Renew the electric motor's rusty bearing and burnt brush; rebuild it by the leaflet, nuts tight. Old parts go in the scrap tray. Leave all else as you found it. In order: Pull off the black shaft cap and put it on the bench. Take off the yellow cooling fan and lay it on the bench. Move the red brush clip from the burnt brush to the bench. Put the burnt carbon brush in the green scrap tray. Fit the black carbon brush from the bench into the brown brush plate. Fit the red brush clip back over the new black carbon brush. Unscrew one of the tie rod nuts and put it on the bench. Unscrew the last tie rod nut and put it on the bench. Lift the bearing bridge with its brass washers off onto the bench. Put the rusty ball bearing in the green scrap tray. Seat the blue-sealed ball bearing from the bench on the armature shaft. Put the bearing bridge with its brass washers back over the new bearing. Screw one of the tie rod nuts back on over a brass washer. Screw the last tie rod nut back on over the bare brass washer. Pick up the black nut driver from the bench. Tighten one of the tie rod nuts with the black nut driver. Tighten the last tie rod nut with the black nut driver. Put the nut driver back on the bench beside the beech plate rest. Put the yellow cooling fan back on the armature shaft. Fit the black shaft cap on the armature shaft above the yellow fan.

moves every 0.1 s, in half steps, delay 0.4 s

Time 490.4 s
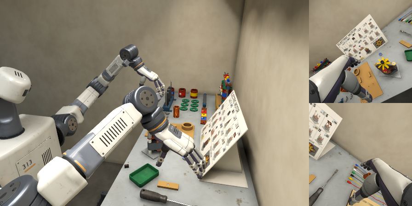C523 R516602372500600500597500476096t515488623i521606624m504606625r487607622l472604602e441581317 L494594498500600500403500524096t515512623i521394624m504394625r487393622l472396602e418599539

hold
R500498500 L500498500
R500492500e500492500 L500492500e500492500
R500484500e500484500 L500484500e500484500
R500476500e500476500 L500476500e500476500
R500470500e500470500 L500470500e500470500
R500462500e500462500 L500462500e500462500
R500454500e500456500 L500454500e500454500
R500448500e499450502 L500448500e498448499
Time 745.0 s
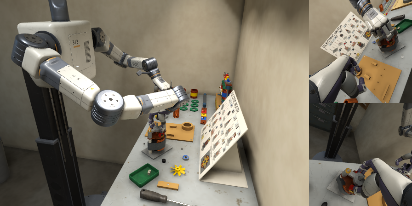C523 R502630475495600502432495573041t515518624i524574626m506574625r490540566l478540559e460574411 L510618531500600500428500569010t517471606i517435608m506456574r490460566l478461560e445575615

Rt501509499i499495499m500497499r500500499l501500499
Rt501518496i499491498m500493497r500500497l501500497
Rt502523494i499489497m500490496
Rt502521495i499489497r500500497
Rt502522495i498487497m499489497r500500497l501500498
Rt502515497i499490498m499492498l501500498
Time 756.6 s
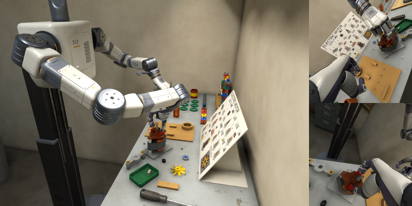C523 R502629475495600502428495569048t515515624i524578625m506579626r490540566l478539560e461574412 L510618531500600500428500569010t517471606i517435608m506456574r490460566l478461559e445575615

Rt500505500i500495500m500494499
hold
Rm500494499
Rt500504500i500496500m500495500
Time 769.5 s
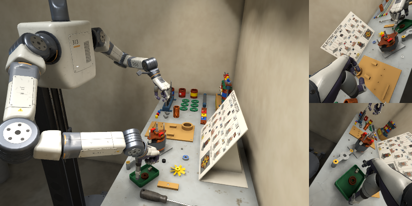C523 R489648426499600503548498588069t516490624i515603624m507544575r490540566l478539559e410577369 L510618531500600500428500569010t517471606i517435608m506456574r490460566l478461559e445575615

R591504560496500499500t500510485i500496492
R599504567495500496500t500504491i500497495
R599504567495500496500t500501499i499500500
R597506567495500496500t500504500i501495498m500500498r500500499l501500499e591504575
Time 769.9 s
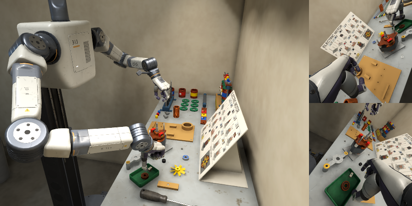C523 R499646432500600502548498588037t515510616i516580612m507544575r490540566l478539559e419580374 L509618531500600500428500569010t517471606i517435608m506456574r490460566l478461559e445575615

R595508566495502496500t500502500i500499500m500500499r500500501l501500500
R585516558495502496500t501506498i501495498m500500498r500501498l501500499
R574526552497500497500t500500498i500501499m500500501r500500501l500500501
R555536536
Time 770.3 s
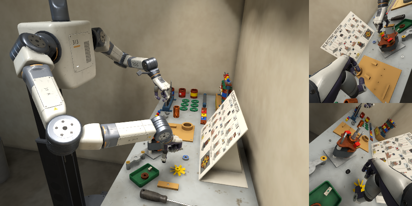C523 R519647446502600499548500588030t516516609i516577609m507544574r490540565l478539559e438583388 L510618531500600500428500569010t517471606i517435608m506456574r490460566l478461560e445575615

R534540524499500497500
R515538510t500499500
R503530503
R501518498
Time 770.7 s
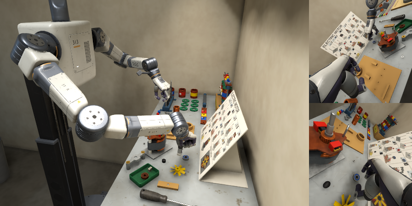C523 R534652456503600497548502588027t516518606i516575607m507544574r490540566l479539559e451583405 L510618531500600500428500569010t517471606i517435608m506456574r490460566l478461559e445575615

hold
R500500500
hold
hold
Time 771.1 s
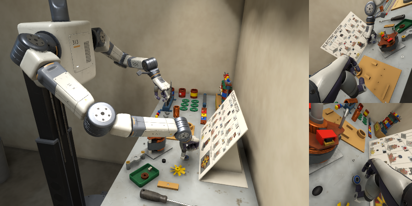C523 R536658457504600496548502588028t516518606i516576607m507544574r490540566l479539560e452585411 L510618531500600500428500569010t517471606i517435608m506456574r490460566l478461559e445575615

R502508501
R504518501
R504524501
R502524501
R500520500
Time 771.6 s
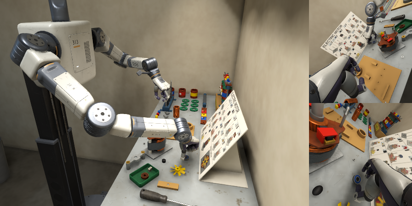C523 R536658457504600496548502588028t516517606i516576607m507544574r490540566l479539560e452585411 L510618531500600500428500569010t517471606i517435608m506456574r490460566l478461560e445575615

R500514500
hold
R500502500
hold
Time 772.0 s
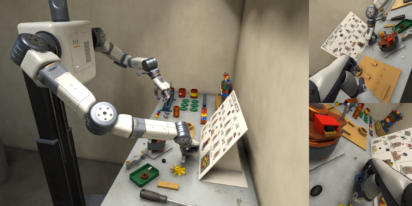C523 R537663458504600496548501588028t516517606i516576607m507544574r490540566l479539560e453586415 L510618531500600500428500569010t517471606i517435608m506456574r490460566l478461560e445575615

R500502500t501505500i501496501
hold
Ri501496501
Rt500502500i500495500
Ri500495500
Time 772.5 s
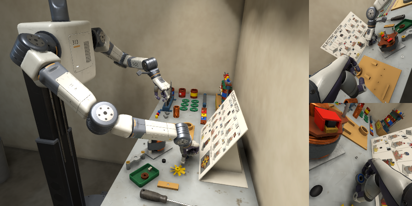C523 R537664458504600496548501588027t516518606i516576607m507544574r490540566l479539560e453586416 L510618531500600500428500569010t517471606i517435608m506456574r490460566l478461559e445575615

Rt500499500i500495500
Rt500496500i501496501
Ri501496501
Ri500496501
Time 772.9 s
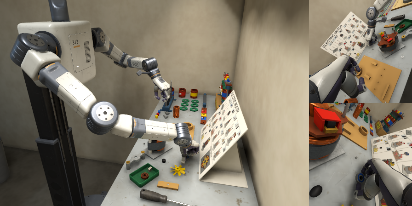C523 R537664458504600496548501588019t517523607i517570607m507544574r490540566l479539560e453586416 L510618531500600500428500569010t517471606i517435608m506456574r490460566l478461559e445575615

Ri500495500
Ri500495500
Ri500498500
Rt500504499i500498499m500500499r500500499l500500499
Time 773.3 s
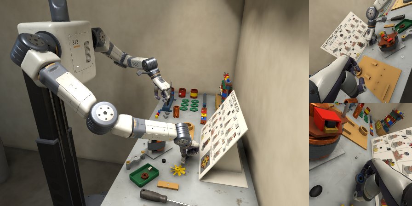C523 R537663458504600496548501588021t517519607i518565608m507544574r490540566l479539560e453586416 L510618531500600500428500569010t517471606i517435608m506456574r490460566l478461559e445575615

Rt500508498i501495497m500500497r500500497l501500497
Rt500511497i501492496
Rt500508498m500500497r500500497
Rm500500497r500500497l501500497
